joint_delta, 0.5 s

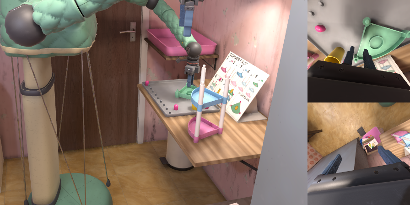R joints -59 85 86 102 93 -116 8, 523 -763 1463, 0 0 -100, 0 100 0, 110. L joints 71 42 -102 101 -110 69 -143, 707 170 911, -1 0 -100, 47 88 -1, 28. Torso joints 914. Base. Camera 382 -1832 1712, 5 91 -42, 100 -3 5

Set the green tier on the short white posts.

R500500500499500500499500 L486507493493485481486500 B500500500
